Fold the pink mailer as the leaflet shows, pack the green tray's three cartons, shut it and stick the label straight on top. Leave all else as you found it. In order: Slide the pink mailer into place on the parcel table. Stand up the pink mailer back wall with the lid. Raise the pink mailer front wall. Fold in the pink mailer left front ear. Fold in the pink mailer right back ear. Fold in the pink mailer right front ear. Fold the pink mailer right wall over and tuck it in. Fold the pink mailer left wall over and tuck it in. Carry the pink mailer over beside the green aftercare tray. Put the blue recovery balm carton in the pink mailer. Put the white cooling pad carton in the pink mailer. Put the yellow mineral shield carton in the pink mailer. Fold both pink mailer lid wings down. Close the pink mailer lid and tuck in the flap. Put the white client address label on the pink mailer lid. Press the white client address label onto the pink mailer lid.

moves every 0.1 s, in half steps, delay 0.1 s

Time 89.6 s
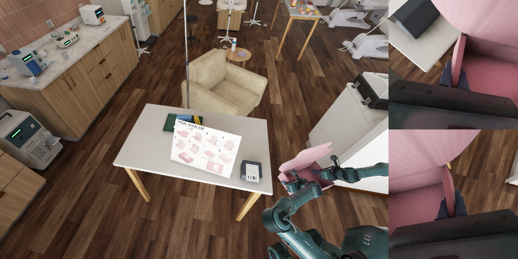C550 R688757379482584552595501532009e772717359 L634758360483584552595500531009e580693294

B495511492
B496509494
B497506495
B498504496
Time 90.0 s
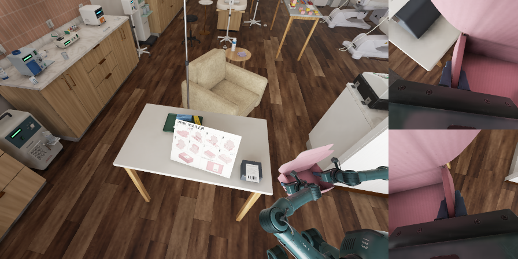C550 R687757375484584552596501529009e771717353 L633758358485584552596500529009e578693293

L500500500500500502500 B499503497
hold
L500500500 B499501500
B498502498
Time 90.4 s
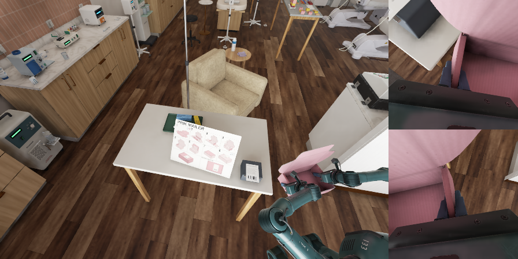C550 R687757375484584552596501528009e770717352 L632758357485584552596500528009e577693293

B498505496
B497507495
B496508494
B496510492
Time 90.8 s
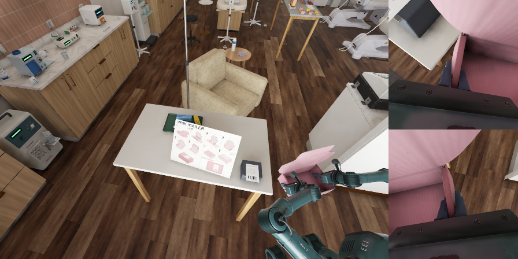C550 R687757373484584552596501528009e770717350 L632758356485584552596500527009e576693293

B495512491
B494514490
B493515488
B493516486
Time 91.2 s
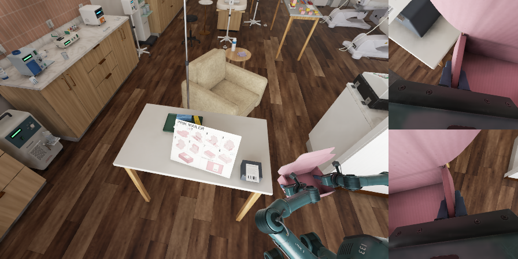C550 R686757370486584553597501525009e768717344 L631758354486584553597500525009e573693292

B492518485
B491520485
B490522483
B490524482
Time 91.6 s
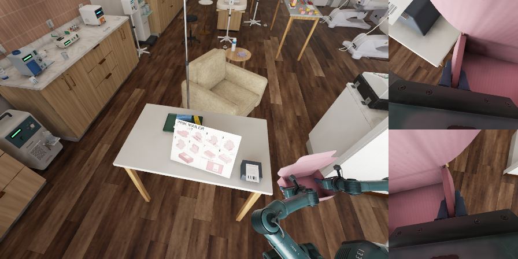C550 R685757364488584553598501521009e766717335 L629758351489584553598500520009e569693292

B489525481
B488526479
B488527478
B488529478
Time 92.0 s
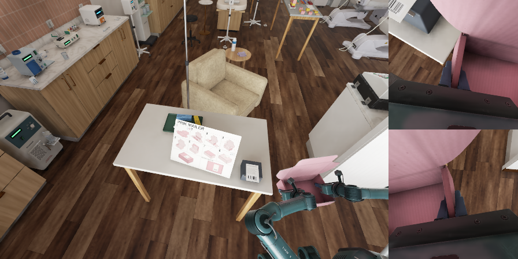C550 R683757356491584554599501515009e762717322 L626758347492584554599500514009e562693291

B487530477
B487531476
B486532474
B486534473
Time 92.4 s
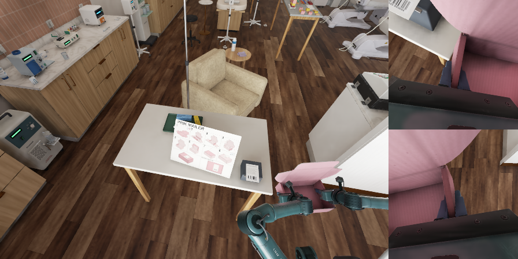C550 R679757347495584554600501508009e756717308 L622758342496584554600500507009e554693291

B485535473
B484536472
B484536472
B484537471
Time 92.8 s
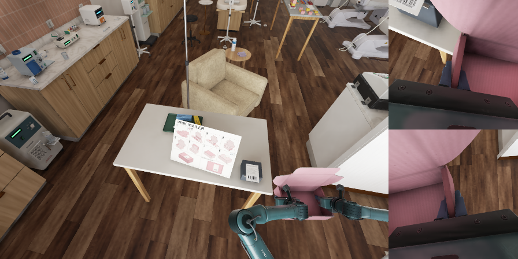C550 R675757337500584555600501499009e748717291 L617758336501584554600500499009e545693291

B484538470
B484539469
B483540469
B483540469
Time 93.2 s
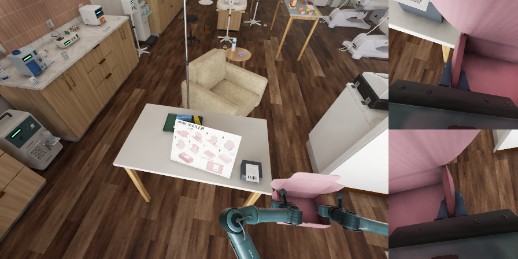C550 R669757327505584554600501490009e737717274 L612758331505584554599500490009e536693293

B483540469
B483541468
B483541468
B483540469
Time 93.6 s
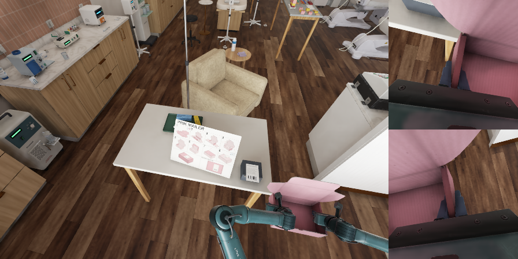C550 R661757316510584554598501480009e724717257 L605758326511584553598500480009e526693295

B483540468
B482541467
B482541468
B483541469
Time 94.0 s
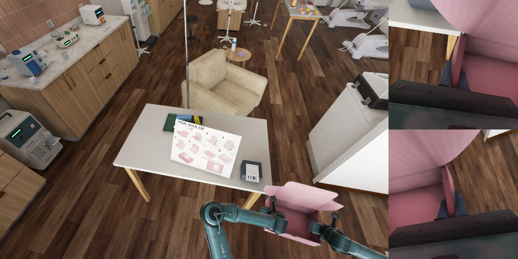C550 R653757306515584552596501471009e710717241 L598758322516584552596500470009e516693299

B483540469
B483539469
B484539469
B484539470
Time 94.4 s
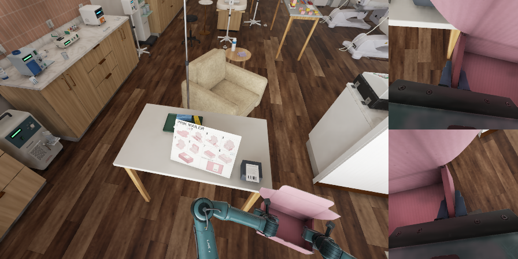C550 R643757297520584551592501462009e694717227 L590758318521584550592500461009e506693303

B484539470
B484537471
B484537471
B484536472
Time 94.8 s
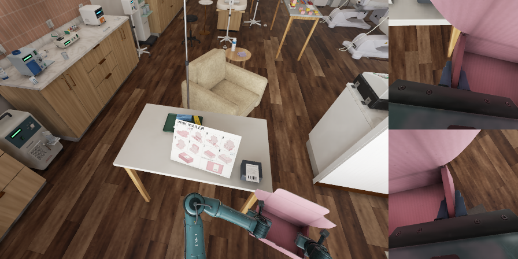C550 R634757290525584549588501453009e677717215 L582758315525584548588500453009e498693308

B485535473
B485534473
B486533474
B486532475
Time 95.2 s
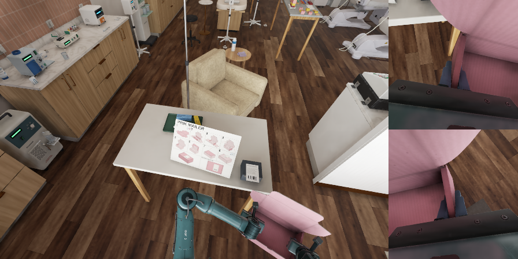C550 R624757283529584546584501446009e661717205 L575758313529584546584500446009e490693314

B487531476
B488529477
B488528478
B488527479
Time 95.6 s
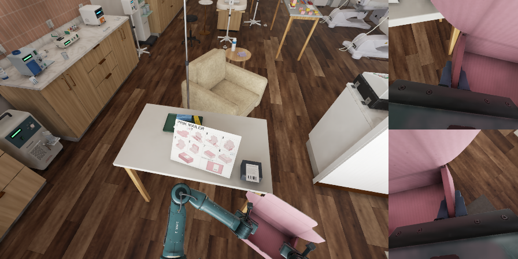C550 R615757279533584544580501440009e646717198 L569758312533584543580500439009e484693319

B489525480
B489523481
B490522483
B491521484
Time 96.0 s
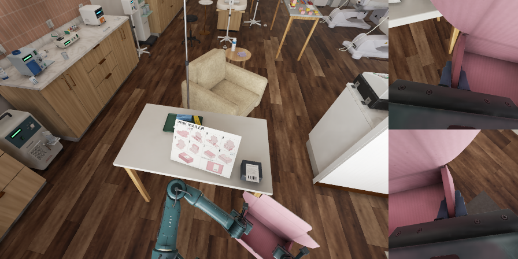C550 R608757275535584542576501435009e634717193 L564758312535584541576500435009e480693323

B492519485
B492518486
B493516488
B494514489
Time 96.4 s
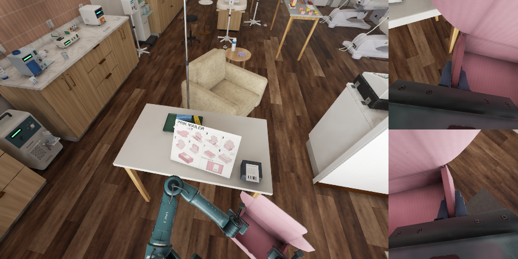C550 R602757273537584540573501431009e624717190 L559758311537584540572500431009e476693327

B494512490
B495511491
B496509493
B497507495
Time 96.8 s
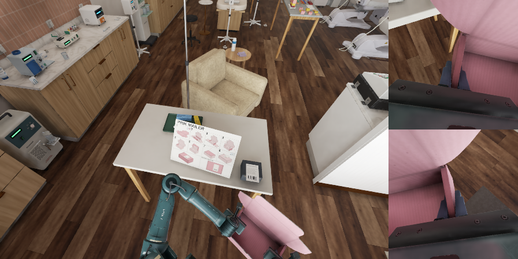C550 R598757271538584539571501429009e618717187 L557758311539584538570500429009e474693330

B498505496
B498504497
hold
hold
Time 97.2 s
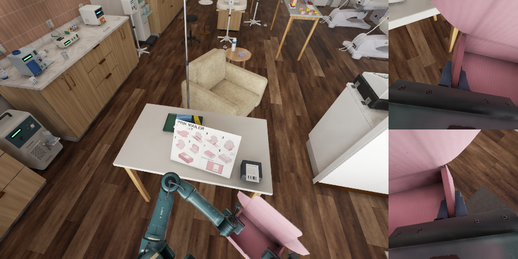C550 R596757271539584538570501428009e615717187 L555758311539584538569500428009e473693331

B500501500
B499503499
B498505499
B497507499
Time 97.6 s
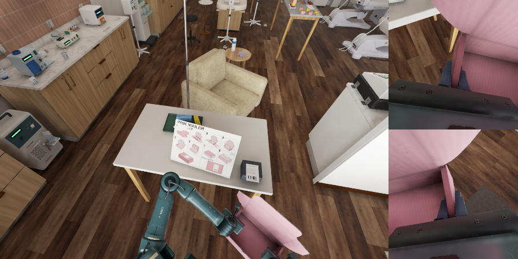C550 R596757271539584538570501428009e614717187 L555758312539584538569500428009e473693331

B497508499
B496509499
B496511499
B495512498
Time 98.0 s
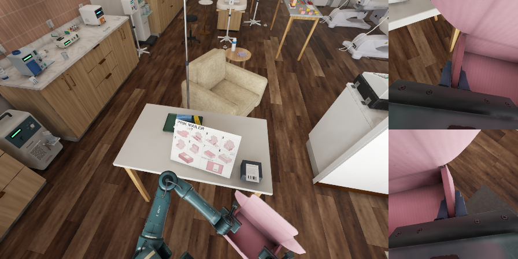C550 R593757272539584538569501428009e611717188 L552758313539584538569500428009e470693333

B495514498
B494515498
B494517498
B493518497
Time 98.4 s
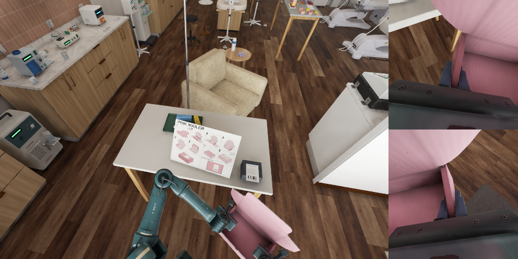C550 R587757274539584538569501428009e604717190 L547758315539584537569500427009e464693335

B492519497
B492520497
B491522497
B491524497
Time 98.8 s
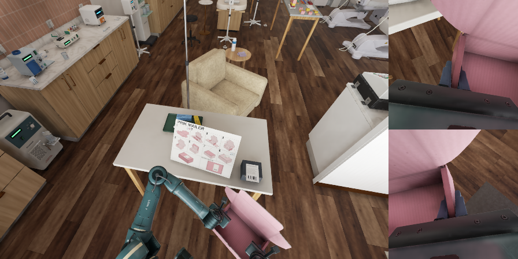C550 R579757277540584538568501427009e596717192 L539758318540584537568500427009e457693339

B490525497
B490526496
B490526496
B489528496
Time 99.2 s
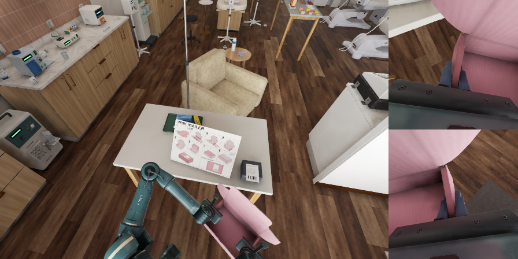C550 R569757281540584537568501426009e585717196 L530758322540584537567500426009e448693344

B488529496
B488530496
B488531496
B488532496
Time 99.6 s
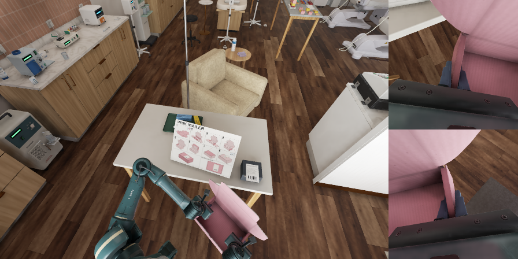C550 R558757285540584537567501425009e572717200 L518758327541584536566500425009e437693350

B488533496
B487534495
B486534495
B486535495
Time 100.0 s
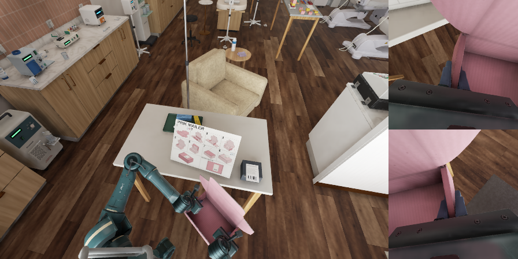C550 R544757291541584536566501424009e558717205 L506758333541584536565500424009e424693357

B486536495
B486537495
B486537495
B485538495
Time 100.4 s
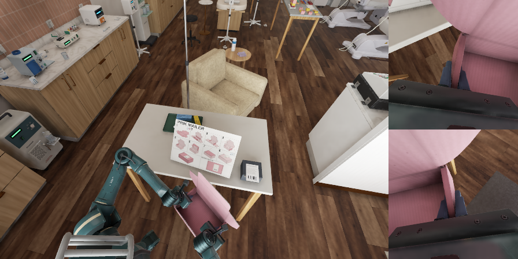C550 R530757296541584536564501423009e542717211 L492758340542584535564500423009e411693365

B485539495
B485539494
B485539494
B484539495
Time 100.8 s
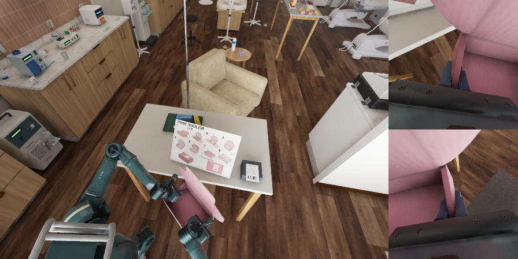C550 R514757303542584535563501422009e525717218 L477758347542584534563500422009e397693373

B484540495
B484541494
B485541494
B484541495
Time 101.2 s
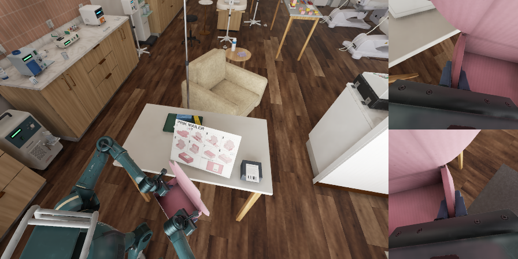C550 R499757310543584534562501421009e508717224 L462758355543584534561500421009e382693383

B484540495
B484541494
B484541494
B484540494
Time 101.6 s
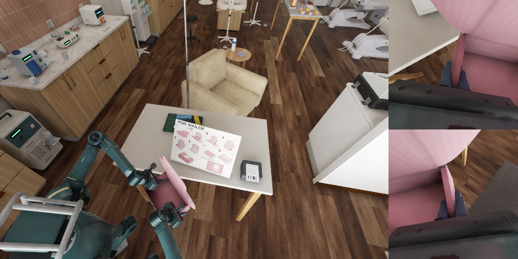C550 R483757318543584533560501420009e491717232 L447758363543584533560500420009e367693392

B485540495
B485540495
B485540495
B484539494
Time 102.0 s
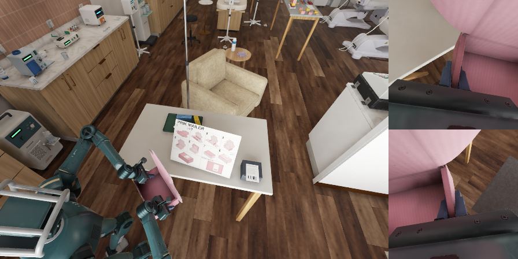C550 R467757326544584533559501419009e473717240 L432758372544584532559500419009e353693402

B484539494
B485539495
B486538495
B485538495
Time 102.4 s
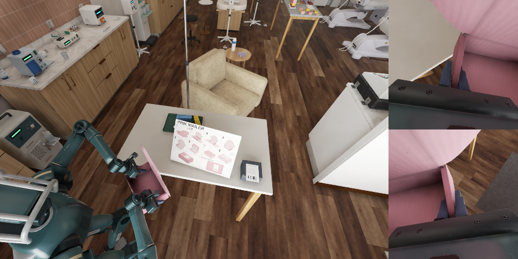C550 R452757333544584532558501418009e457717247 L418758380545584531557500418009e339693412

B485537495
B486536495
B487536495
B487535495
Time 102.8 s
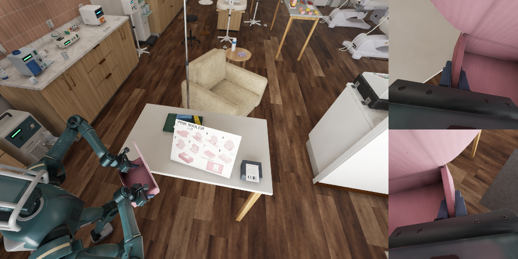C550 R437757341545584531556501417009e441717255 L404758388545584531556500417009e326693421

B486534495
B486533495
B487532496
B488532496
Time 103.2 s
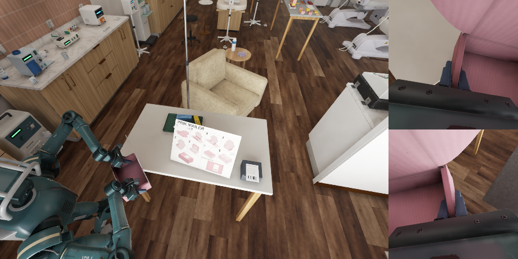C550 R424757348545584531555501417009e427717262 L392758396545584530555500416009e314693430

B489531496
B489529496
B489528496
B489527496
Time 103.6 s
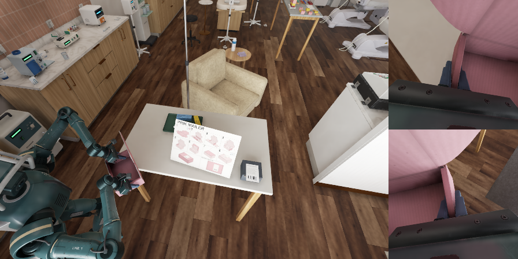C550 R413757355546584530554501416009e414717269 L381758403546584529554500416009e304693438

B490526496
B490525497
B491524497
B491522497
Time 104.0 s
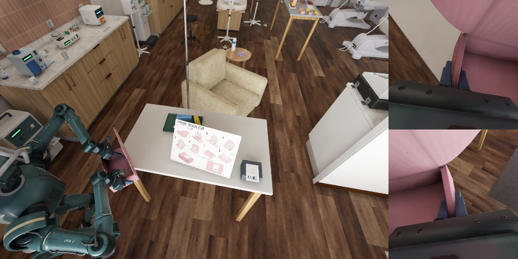C550 R403757361546584529553501415009e403717275 L372758409546584529553500415009e295693445

B492521497
B492520497
B493518497
B493517498
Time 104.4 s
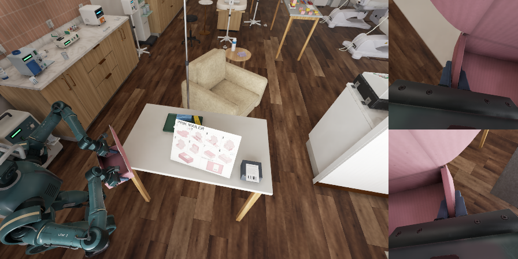C550 R395757366546584529552501415009e395717280 L364758414546584528552500415009e288693451

B494515498
B495514498
B495513498
B495512498
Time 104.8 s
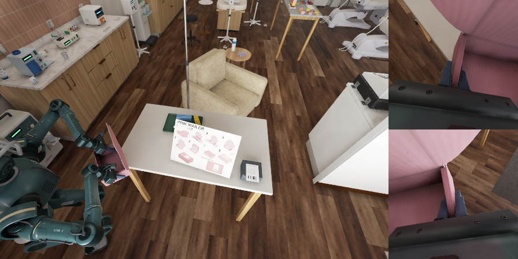C550 R389757369546584529552501414009e388717283 L358758418547584528551500414009e283693455

B496510499
B497508499
B498506499
B498505499
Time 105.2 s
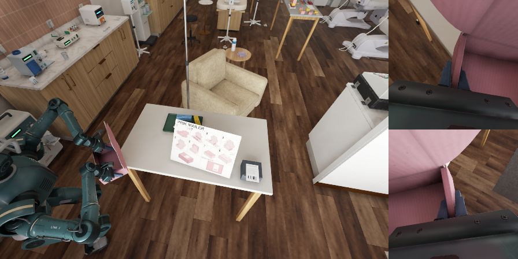C550 R385757372547584529551501414009e384717285 L355758420547584528551500414009e279693458

B498504500
hold
B500501500
B501502498
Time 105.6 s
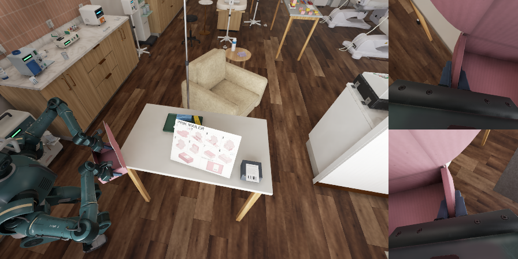C550 R384757373547584528551501414009e383717286 L353758421547584528551500414009e278693459

B502504497
B504507495
B506510492
B507512490
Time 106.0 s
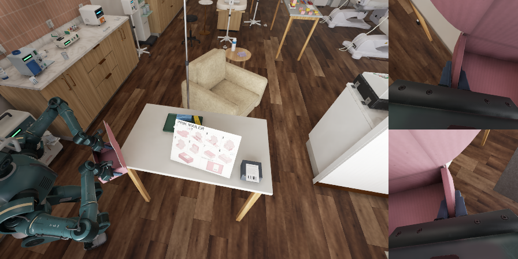C550 R384757373547584528551501414009e382717287 L354758422547584528550500414009e279693461

B508514489
B510517487
B512520484
B513522483
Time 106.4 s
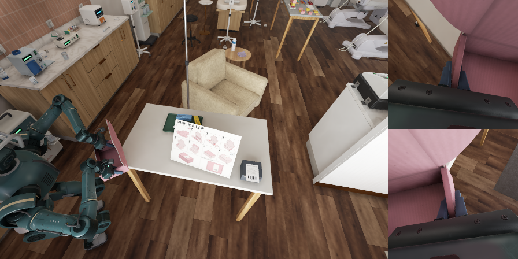C550 R385757376548584527548501412009e380717290 L357758426548584526547500412009e283693467

B514523481
B515525480
B517527478
B518529477
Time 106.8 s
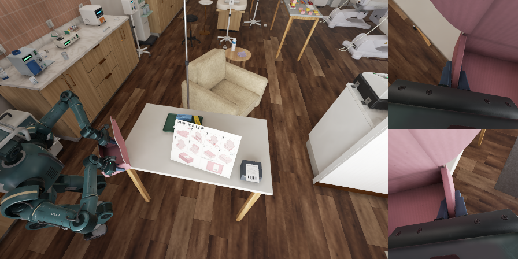C550 R387757381549584524542501409009e377717296 L362758433549584523542500409009e290693478

B519531475
B520533474
B521534472
B521535472
